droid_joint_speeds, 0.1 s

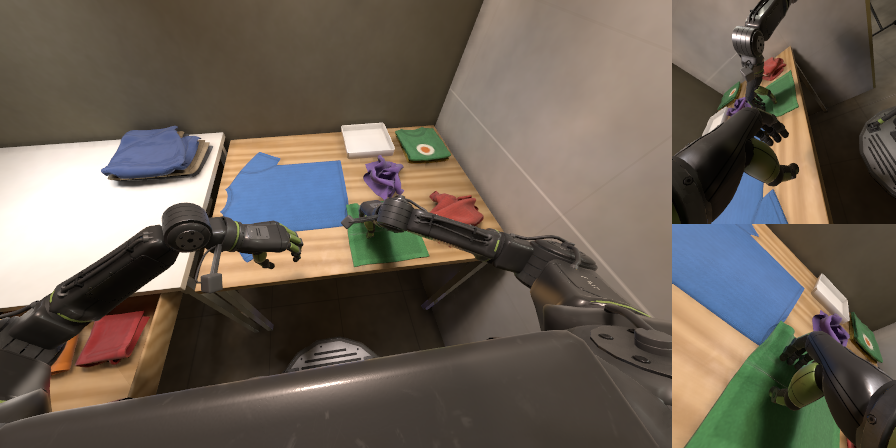R joints 40 43 -65 111 22 -72 62, 471 -160 790, 0 0 -100, 100 4 0, 45, tips 15 19 124, 21 78 125, 4 79 125, -13 78 122, -28 80 109. L joints 37 49 -51 127 72 -64 -16, 346 84 882, 2 -8 -100, -23 97 -8, 44, tips 14 -18 125, 21 -76 125, 4 -77 125, -13 -77 121, -28 -79 110. Torso joints 417. Base. Head -8 55. Camera 94 -10 1375, 57 -8 -82, -14 -99 0

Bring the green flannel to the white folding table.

[0.05, 0.08, 0.06, 0.09, 0.12, -0.04, -0.07, 0.47, 0.000, 0.000, 0.000, 0.000, 0.000, 0.000, 0.000, 0.000, 0.000, 0.000, 0.000, 0.000, 0.000, 0.000, 0.000, -0.03, -0.10, -0.01, 0.03, -0.32, -0.01, 0.40, 0.54, 0.000, 0.000, 0.000, 0.000, 0.000, 0.000, 0.000, 0.000, 0.000, 0.000, 0.000, 0.000, 0.000, 0.000, 0.000, 0.000, 0.000, 0.000, 0.00, 0.00, 0.00]
